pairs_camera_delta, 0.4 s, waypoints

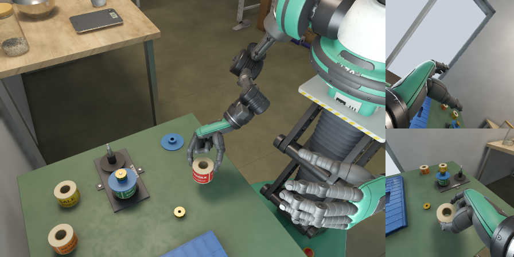R 28 97 830, -15 97 18, -96 -19 22, 35, tips 16 12 124, 16 78 125, 6 45 63, -10 43 56, -22 42 51. L 162 63 461, -88 -32 35, 45 -35 82, 96, tips 15 12 123, 21 -106 124, 4 -106 125, -13 -107 122, -28 -104 102. Camera 749, 0 -70 -71

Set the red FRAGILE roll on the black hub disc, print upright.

R: position x=-151 y=-60 z=-5 rotation rx=+0.0 ry=+9.8 rz=+9.9 grip=-15 thumb thumb_x=+2 thumb_y=+25 thumb_z=-4 index index_x=+2 index_y=-24 index_z=-5 middle middle_x=+0 middle_y=+0 middle_z=+0 ring ring_x=+0 ring_y=+0 ring_z=+0 little little_x=+0 little_y=+0 little_z=+0 | L: position x=+0 y=+0 z=+0
